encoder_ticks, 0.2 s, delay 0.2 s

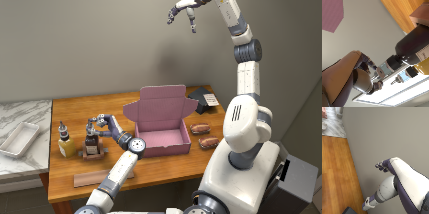R joints 141 51 -86 69 -87 108 -161, 495 -381 1355, 0 0 -100, 100 0 0, 96, tips 15 -12 123, 21 106 124, 4 106 125, -13 107 122, -28 104 102. L joints 72 28 -85 114 -21 -80 -7, 632 64 1041, 84 52 13, -53 85 1, 20, tips 15 -23 124, 15 -71 126, 6 -43 73, -10 -40 66, -21 -39 59. Torso joints 613. Base. Camera 60 585 1900, 32 -64 -70, -85 -52 9
3654,2624,1074,2828,1058,3272,214,96,15,-12,123,21,106,124,4,106,125,-13,107,122,-28,104,102,2866,2366,1083,3349,1809,1142,1965,20,15,-23,124,15,-71,126,6,-43,73,-10,-40,66,-21,-39,59,613,0,0,2048

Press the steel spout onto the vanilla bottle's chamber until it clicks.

3655,2624,1074,2829,1058,3272,214,96,15,-12,123,21,106,124,4,106,125,-13,107,122,-28,104,102,2888,2327,1199,3343,2047,1065,1955,19,15,-22,124,15,-72,126,6,-44,74,-10,-41,65,-21,-39,60,613,0,0,2048
